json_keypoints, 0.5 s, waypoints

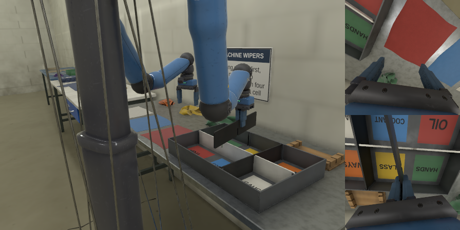R 463 -176 147, 1 -1 -100, 14 99 0, 9. L 561 160 186, 0 0 -100, 0 100 0, 94. Base. Camera -548 -556 512, 77 57 -29, 58 -81 -5
{"right": {"points": [462.8, -175.8, 266.8, 461.4, -190.7, 146.9, 465.5, -162.2, 146.8]}, "left": {"points": [560.8, 159.5, 306.4, 560.7, 216.6, 186.5, 560.7, 102.6, 186.4]}, "base": [0.0, 0.0, 0.000]}

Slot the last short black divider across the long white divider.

{"right": {"points": [431.8, -131.2, 258.6, 427.9, -140.0, 138.6, 435.6, -121.5, 138.7]}, "left": {"points": [560.7, 159.5, 306.5, 560.7, 216.5, 186.6, 560.7, 102.5, 186.5]}, "base": [0.0, 0.2, 0.000]}
